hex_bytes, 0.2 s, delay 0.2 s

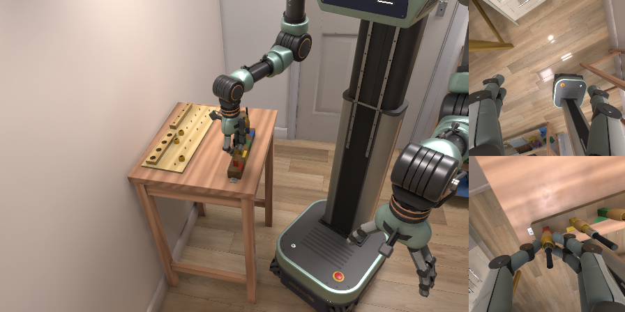R -44 739 909, 2 100 3, 49 -4 87, 14, tips 0 -17 145, 12 15 147, -12 14 146. L 257 597 374, 0 100 0, -72 0 69, 126, tips 0 75 145, 12 -74 147, -12 -74 147. Base. Camera 850, -4 65 76, 100 6 0

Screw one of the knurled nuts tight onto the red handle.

7FB8097FD7FB827413CC58007F080080081780080082E800800800800800800800000800800800800800800800800800800800800
